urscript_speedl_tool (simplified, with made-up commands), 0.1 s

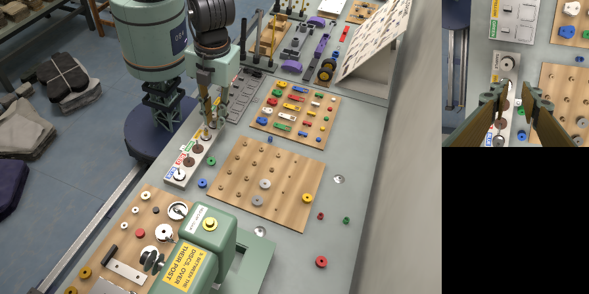R -21 705 712, 0 100 0, 90 0 -43, 28. Base. Camera 1590, 0 76 65, 100 0 0

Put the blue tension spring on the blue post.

speedl(in_tool([0.101, 0.219, 0.055, -0.02, -0.01, -0.04]), a=5)
rq_move(215)
set_base([0.000, 0.000, 0.00])
